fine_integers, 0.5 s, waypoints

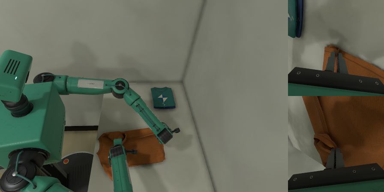R 414 -16 35, 4 63 -78, -7 -77 -63, 2. L 698 19 30, 13 56 -82, -7 -82 -57, 8. Base. Camera 428 -515 1018, 18 66 -73, 97 -22 4
41394,-1611,3505,-24600,1028,-175,216,69807,1905,3046,-25298,1365,-1435,821,0,0,0

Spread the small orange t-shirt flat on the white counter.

41421,-1613,3604,-24589,1024,-184,1616,69733,1776,3133,-25289,1363,-1444,1615,11,21,4
